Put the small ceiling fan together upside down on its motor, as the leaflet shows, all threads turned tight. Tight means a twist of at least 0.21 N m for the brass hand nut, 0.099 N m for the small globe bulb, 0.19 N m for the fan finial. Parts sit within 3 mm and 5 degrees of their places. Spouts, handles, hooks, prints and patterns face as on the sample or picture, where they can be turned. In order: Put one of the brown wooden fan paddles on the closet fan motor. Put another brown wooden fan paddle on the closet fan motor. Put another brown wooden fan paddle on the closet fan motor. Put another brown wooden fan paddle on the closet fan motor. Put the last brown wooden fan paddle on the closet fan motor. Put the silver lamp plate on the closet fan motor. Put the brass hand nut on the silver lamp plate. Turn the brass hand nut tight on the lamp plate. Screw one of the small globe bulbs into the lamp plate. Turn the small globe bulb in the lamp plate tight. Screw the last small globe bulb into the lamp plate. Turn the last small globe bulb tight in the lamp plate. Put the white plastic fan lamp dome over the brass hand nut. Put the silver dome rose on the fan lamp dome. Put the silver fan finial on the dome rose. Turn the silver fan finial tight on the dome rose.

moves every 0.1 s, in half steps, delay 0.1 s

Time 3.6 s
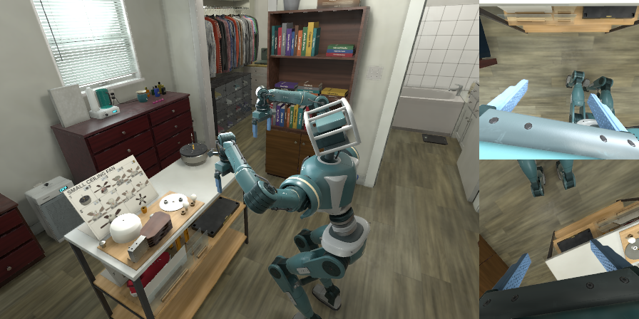C530 R526636566500600499432500426110e599599569 L482659479500600500568500573110e511623412

hold
R500496500 L500496500
R500488500e500488500 L500488500e500488500
R500476500e500474500 L500476500e500474500
R500466500e500464500 L500464500e500464500
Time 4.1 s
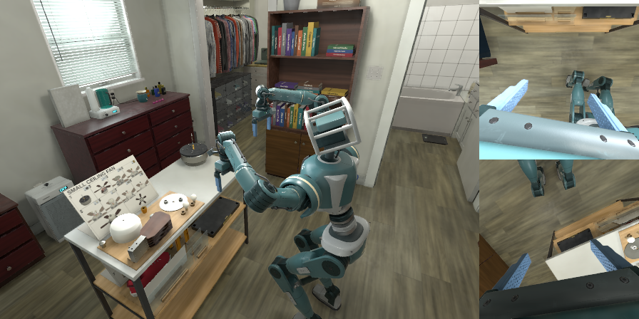C530 R526634566500600499432500426110e599598569 L482657479501600500568500573110e511622412

R500456500e500460500 L500456500e500458502
R500446500e498458498 L500448500e503452504
R500452500e498458498 L500452500e502454502
R500460500e500460500 L500460500e500460500
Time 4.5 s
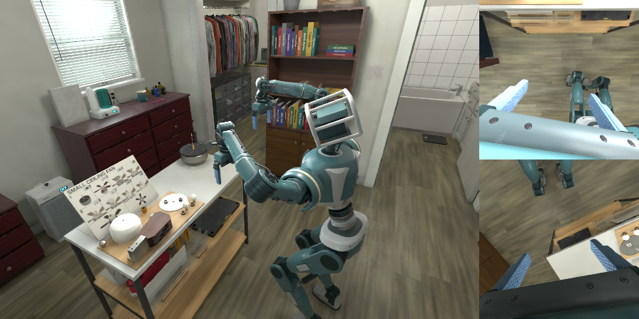C530 R526623566500600499432500426110e598589569 L482647479500600500568500573110e511613413

R500462500e500460500 L500462500e498462500
R500460500e500460500 L500460500e500460500
R500462500e500460500 L500462500e500462500
R500460500e500460500 L500462500e500462500
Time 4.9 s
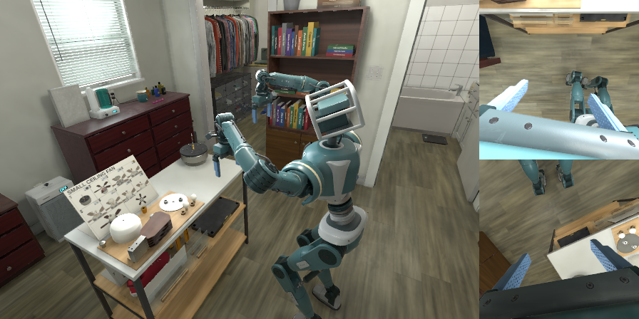C530 R526615566500600499432500426110e598581569 L482638479500600500568500573110e511604413

R500460500e500460500 L500460500e500460500
R500460500e500460500 L500460500e500460500
R500462500e500460502 L500462500e500460500
R500462500e500460502 L500462500e500460500
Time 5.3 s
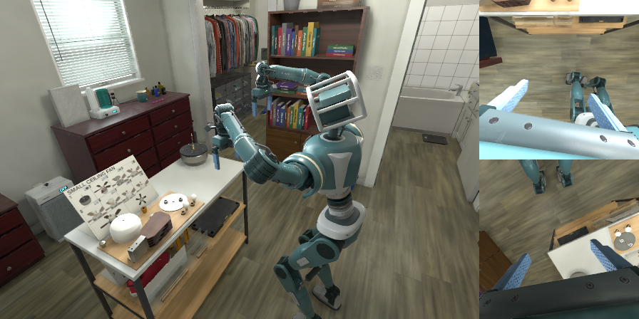C530 R526606566500600499432500426110e598572569 L482629479500600500568500573110e511595413

R500462500e500460500 L500462500e500462500
R500460500e500460500 L500460500e500462500
R500460500e500460500 L500460500e500462500
R500468500e502460502 L500468500e498464498
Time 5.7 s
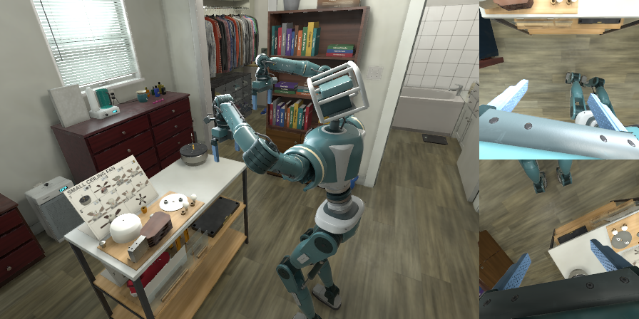C530 R526597566500600499432500426110e598563569 L482620479500600500568500573110e511586413

R500480500e503464504 L500480500e497472496
R500490500 L500490500
R500498500
hold
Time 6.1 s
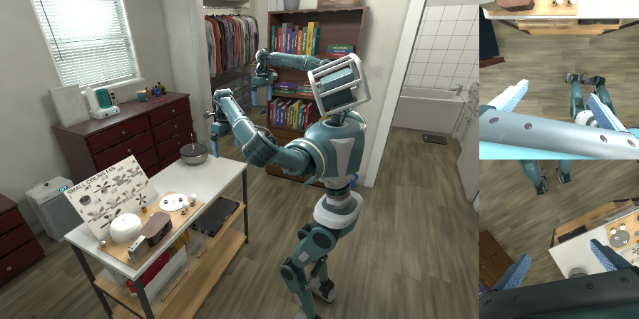C530 R526594566500600499432500426110e599556569 L482617479500600500568500573110e511580412

hold
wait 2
B501500503
B503499509
B505497516
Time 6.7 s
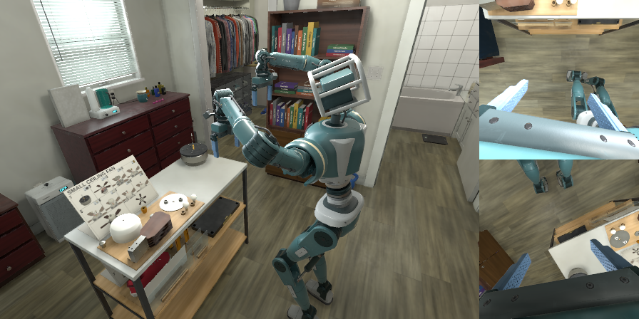C530 R526593566500600499433500426110e599556569 L482616479500600500568500574110e511580412

B507496522
B510495529
B512494535
B514494542
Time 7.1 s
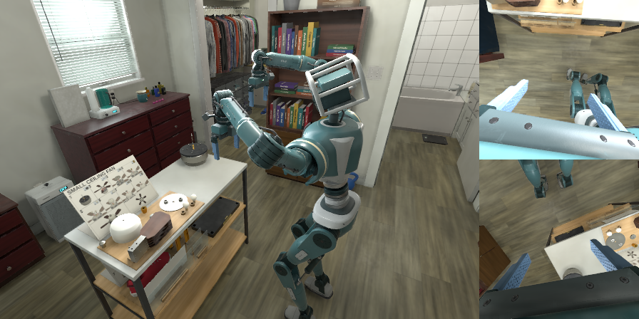C530 R520593564500600499438500422110e592556572 L482616474500600500563500578110e516580410

B516493548
B518492552
B520491558
B521491562
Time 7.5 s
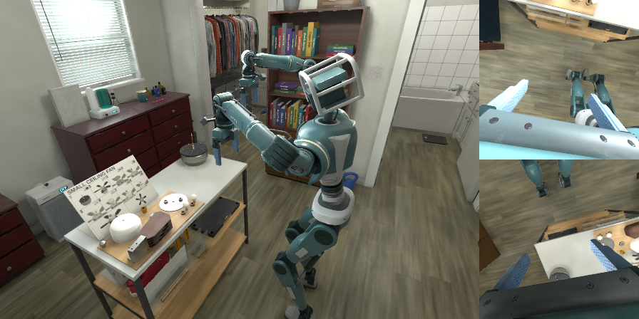C530 R508593558501600499449500414110e578556577 L483616464500600500551500586110e525580405

B522490566
B524490571
B525489575
B526489577
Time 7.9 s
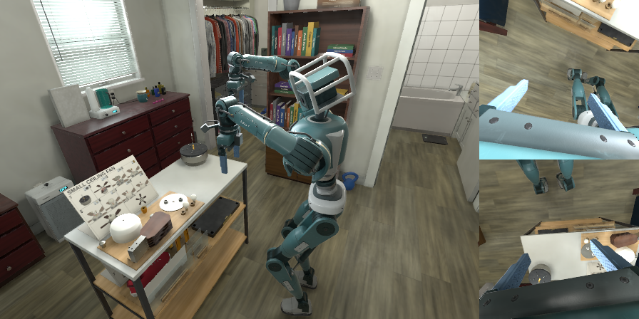C530 R492593547501600500468500405110e557556580 L487616451500600500532500595110e541580401

B527489578
B528489581
B528488583
B528488583
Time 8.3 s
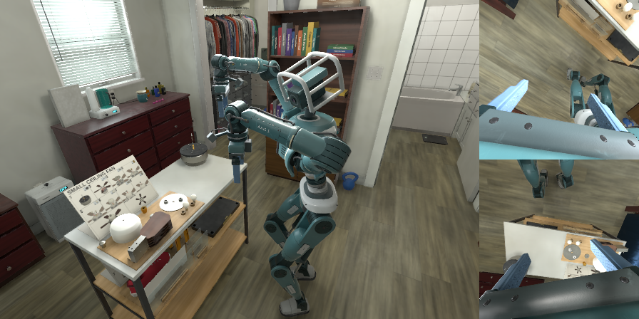C530 R477593531501600500492500400110e532556578 L495616436500600500509500600110e559580400

B528488583
B528488582
B528488582
B527489580
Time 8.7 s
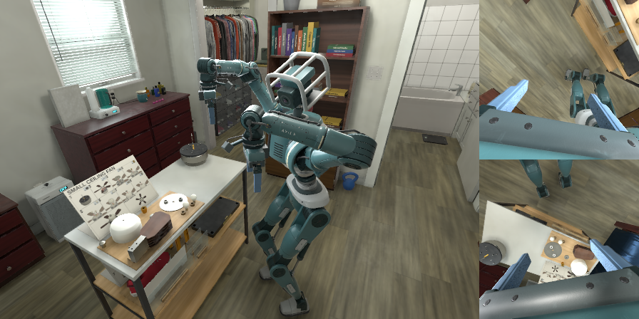C530 R466593510501600500517500402110e507556570 L507616423500600501483499599110e578580405

B526489577
B525490574
B524490572
B523490569
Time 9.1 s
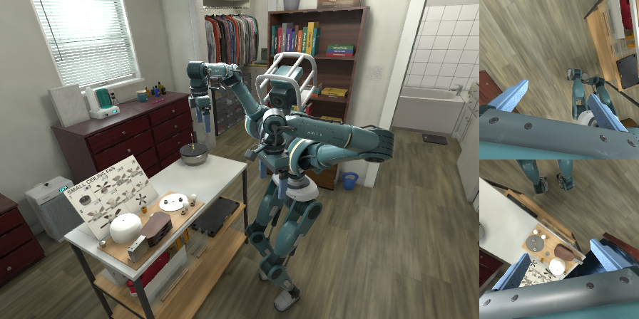C530 R460593488501600500540500409110e486556556 L522616413500600501460499592110e595580413

B522490564
B520491559
B518492554
B517493550
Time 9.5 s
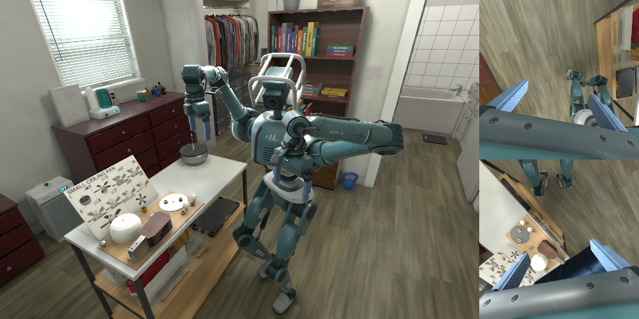C530 R460593470501600500558500418110e471556541 L535616409500600501442500582110e607580423

B515493544
B512494537
B510495531
B508496525
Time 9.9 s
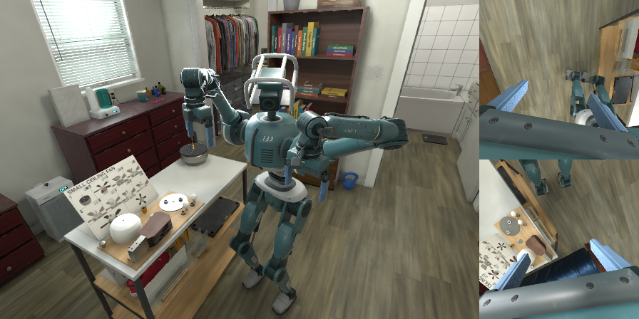C530 R461593457501600501569500427110e463556530 L544616407500600501431500573110e614580431

B506497518
B504498511
hold
hold
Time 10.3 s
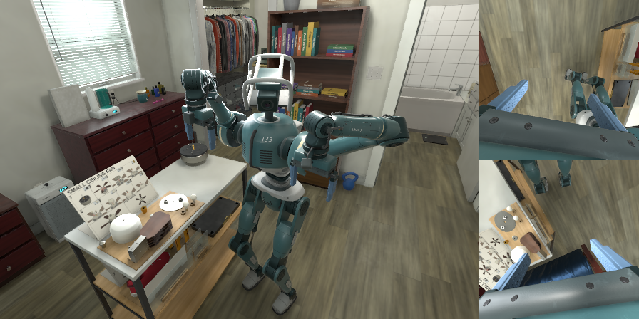C530 R463593451501600501573500432110e460556524 L549616406500600501427500569110e616580435

hold
hold
hold
E495501
E478505
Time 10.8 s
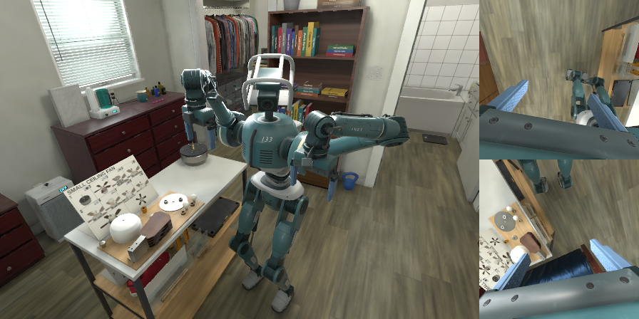C530 R463593452501600500573500432110e460556524 L549616407500600500427500569110e616580435

E451510
E419517
E390523
E366527
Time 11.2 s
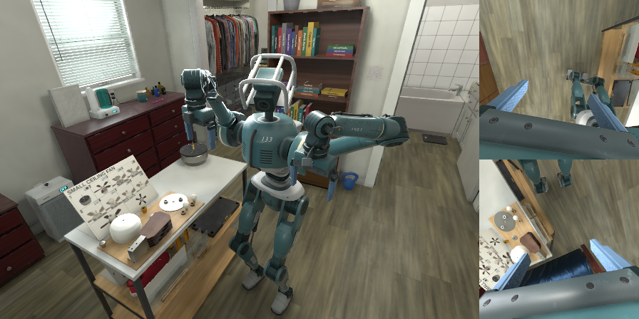C530 R463593452501600500573500432110e460556524 L549616407500600500427500569110e616580435

E351531
E343532
E345532
E356530
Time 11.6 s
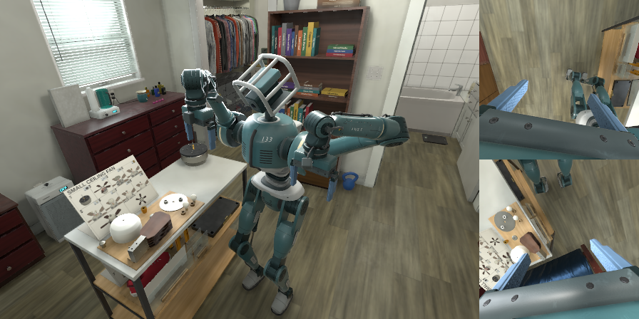C530 R463593452501600500573500432110e460556524 L549616407500600500427500569110e616580435

E375526
E401520
E433513
hold
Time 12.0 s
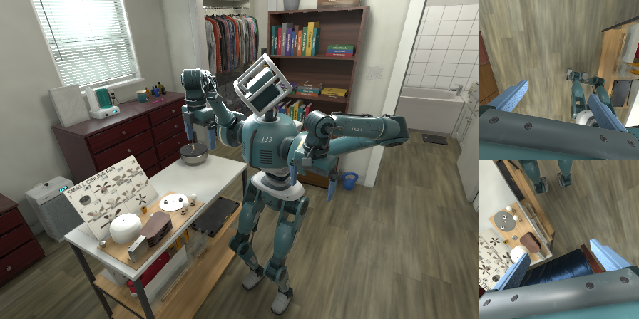C530 R463593452501600500573500432110e460556524 L549616407500600500427500569110e616580435

hold
hold
hold
hold
hold
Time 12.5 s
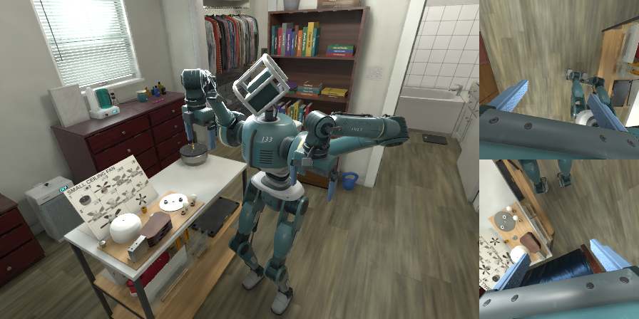C530 R463593452501600500573500432110e460556524 L549616407500600500427500569110e616580435

hold
R492510499500508500460e488504502 L508510499500492500500
R484520500500518500460e476508501 L518522496500484500500
R474532500500526500460 L527534494500476500500e525528505
R467540498500532500460e472510504 L537544493500468500500e531524518
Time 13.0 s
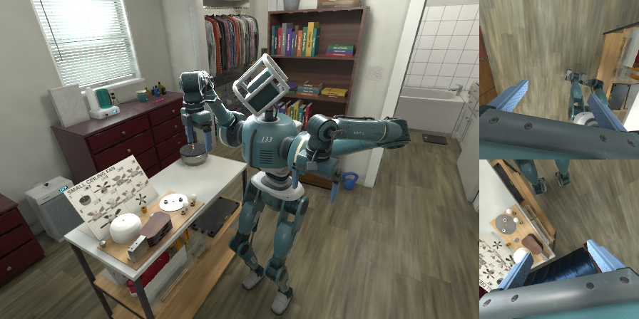C530 R461596452501600500566500425095e458557524 L551620406500600500422500562110e618582435

R464544499500536500460e466514503 L541548492500464500500e535526519
R463544497500538500465e470512504 L543548490500462500500e534534516
R463546497500538500500e470514502 L541548490500462500500
R464544499500536500500e470516502 L543548492500464500500
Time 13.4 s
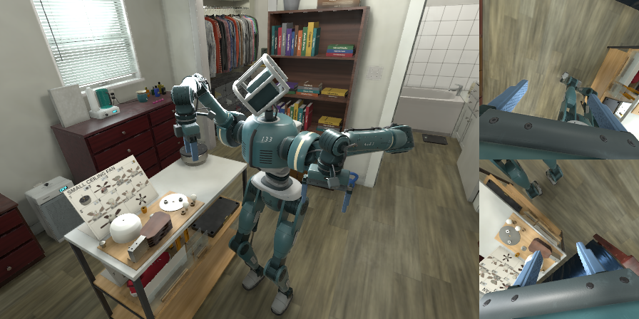C530 R452606451501600501543500410059e451560525 L560630404499600500408499538110e625589438

R464544499500536500500e472516502 L541548492500464500500
R462544499500538502500e470520500 L541548492500462498500
R464546499500538502500e468522500 L543550492500462498500
R463546497498538500500e466524501 L543550492500464500500e517500534
